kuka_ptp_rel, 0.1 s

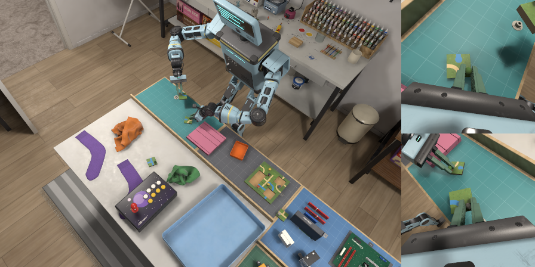R joints 74 59 -64 117 -106 51 -7, 488 -173 105, 33 56 -76, 86 -51 0, 14. L joints 87 30 -89 95 -114 40 2, 526 1 27, 27 -60 -76, -91 -41 0, 14. Torso joints 441. Base. Camera 1370 892 1624, -41 -39 -83, -74 67 5

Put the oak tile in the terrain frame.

R: GRIP(0.0)
L: PTP_REL {A1 0.95, A2 0.38, A3 0.57, A4 1.18, A5 0.52, A6 1.20, A7 0.58}
L: GRIP(0.2)
